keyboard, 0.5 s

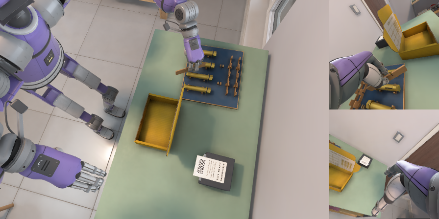R -221 536 35, 0 100 0, 92 0 -40, 96, tips 15 -12 123, 21 106 124, 4 106 125, -13 107 122. L 90 813 462, 5 99 -13, -32 14 94, 0, tips 15 -39 124, 24 -52 125, 6 -53 125, -10 -43 55. Base. Camera 912, -3 95 32, 100 3 0

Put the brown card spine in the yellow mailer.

L> a89 r4 s29 e20
